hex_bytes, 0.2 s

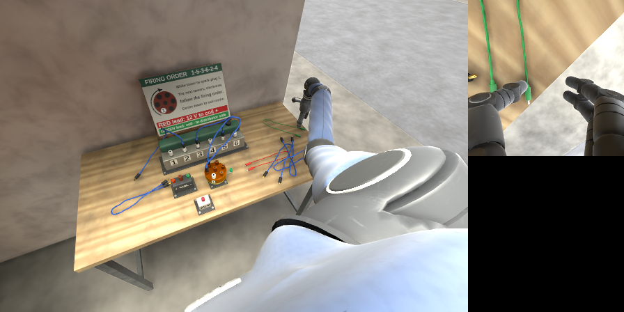R 420 861 1007, 5 99 9, 45 -10 89, 70, tips 0 -47 175, 15 46 177, -15 45 177. Base. Head -38 50. Camera 899, 0 77 64, 100 0 0

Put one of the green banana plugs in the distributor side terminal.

7EA7C780082181D7F7A2A80087177380077673F80077C73F800800800800800
